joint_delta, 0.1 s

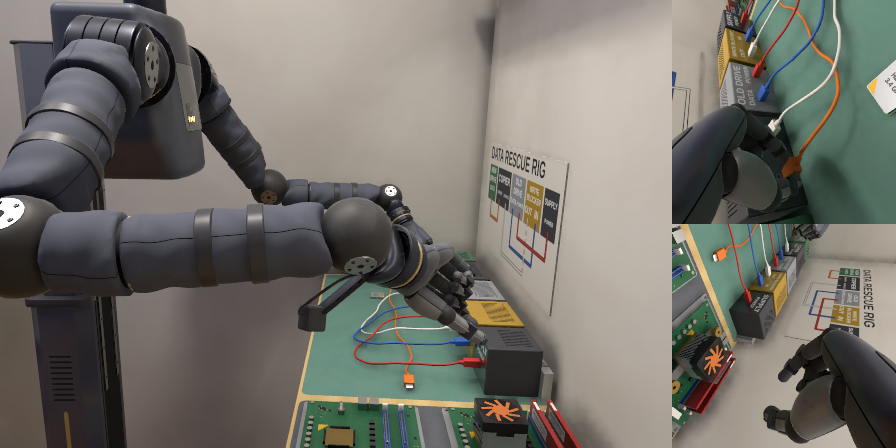R joints -5 55 6 99 97 -48 -114, 535 -402 211, 78 -7 -63, 9 100 0, 16, tips 15 25 125, 15 69 126, 7 43 74, -10 40 66, -22 39 60. L joints 29 22 -10 62 64 -67 -109, 626 266 54, 47 3 -88, -4 100 2, 5, tips 16 -33 124, 15 -61 126, 7 -45 62, -10 -43 56, -22 -42 51. Torso joints 819. Base. Camera 341 -974 466, 5 97 -22, 100 -4 2

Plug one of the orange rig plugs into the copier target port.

R500500500500500500500501t500500500i500500500m500500499r500501499l500500500 L502497509466551502375495t502485495i503515494m500500500r500501500l500500500 B500500500
